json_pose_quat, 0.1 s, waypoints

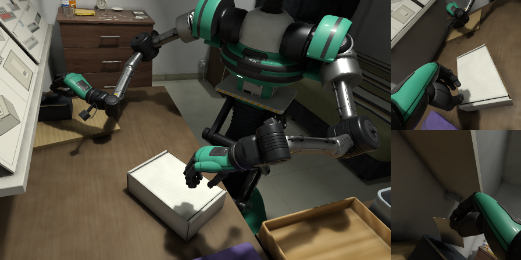R 488 -559 932, 21 -88 -42, 10 -41 91, 0, tips 15 40 124, 21 52 125, 4 51 124, -13 49 121, -28 49 109. L 537 98 936, -4 -11 -99, -12 99 -11, 16, tips 15 -32 124, 21 -62 125, 4 -62 125, -13 -63 122, -28 -65 109. Base. Camera 976 294 1402, -73 -40 -56, -54 83 11
{"right": {"position": [0.488, -0.559, 0.932], "rotation": [0.536, 0.836, 0.099, 0.063], "gripper": 0.000, "thumb": [0.015, 0.040, 0.124], "index": [0.021, 0.052, 0.125], "middle": [0.004, 0.051, 0.124], "ring": [-0.013, 0.049, 0.121], "little": [-0.028, 0.049, 0.109]}, "left": {"position": [0.537, 0.098, 0.936], "rotation": [0.022, 0.059, -0.996, 0.056], "gripper": 0.016, "thumb": [0.015, -0.032, 0.124], "index": [0.021, -0.062, 0.125], "middle": [0.004, -0.062, 0.125], "ring": [-0.013, -0.063, 0.122], "little": [-0.028, -0.065, 0.109]}, "base": [0.000, 0.000, 0.000]}

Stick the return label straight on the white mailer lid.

{"right": {"position": [0.483, -0.551, 0.958], "rotation": [0.535, 0.836, 0.105, 0.065], "gripper": 0.001, "thumb": [0.016, 0.049, 0.120], "index": [0.020, 0.046, 0.123], "middle": [0.004, 0.050, 0.124], "ring": [-0.013, 0.047, 0.122]}, "left": {"rotation": [0.017, 0.063, -0.996, 0.053], "thumb": [0.015, -0.032, 0.123]}}
